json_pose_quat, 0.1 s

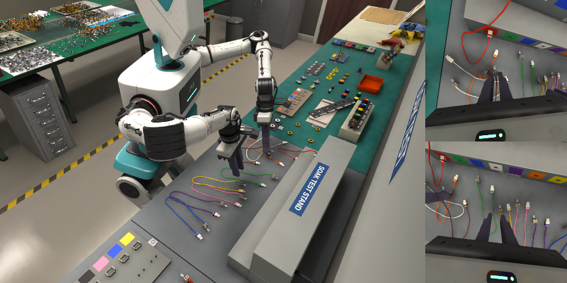R 371 -123 74, 19 12 -97, -20 -97 -16, 24. L 448 49 57, 19 -22 -96, 2 -97 22, 14. Base. Camera 490 -840 820, -22 73 -65, 95 31 2
{"right": {"position": [0.371, -0.123, 0.074], "rotation": [0.071, -0.987, 0.109, -0.090], "gripper": 0.024}, "left": {"position": [0.448, 0.049, 0.057], "rotation": [0.112, 0.989, 0.019, 0.093], "gripper": 0.014}, "base": [0.000, 0.000, 0.000]}

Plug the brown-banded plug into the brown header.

{"right": {"position": [0.385, -0.078, 0.065], "rotation": [0.050, -0.995, 0.047, -0.079]}, "left": {"position": [0.453, 0.065, 0.060], "rotation": [0.176, 0.981, -0.022, 0.084], "gripper": 0.000}}
